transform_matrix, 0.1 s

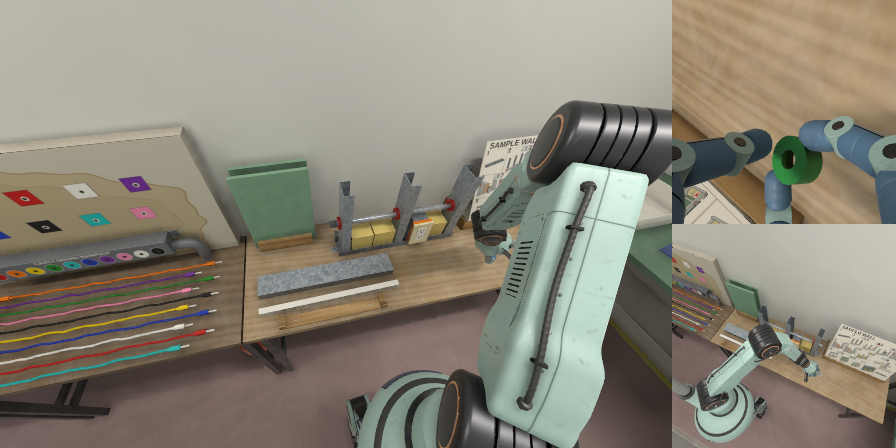R 373 -426 85, 10 -61 -79, 35 77 -54, 24, tips 0 -17 143, 20 8 145, -21 7 145. Base. Head -12 50. Camera 45 194 759, 63 -13 -77, -21 -98 0
matrix: -0.932 0.348 0.102 0.373 0.219 0.765 -0.605 -0.426 -0.289 -0.542 -0.789 0.085; gripper: 0.024; thumb: 0.000 -0.017 0.143; index: 0.020 0.008 0.145; middle: -0.021 0.007 0.145
base: 0.000 0.000 0.000
head: -0.208 0.874

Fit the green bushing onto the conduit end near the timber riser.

matrix: -0.876 0.350 0.331 0.428 0.210 0.896 -0.392 -0.438 -0.433 -0.274 -0.859 0.111; gripper: 0.009; index: 0.010 0.006 0.142; middle: -0.010 0.006 0.141
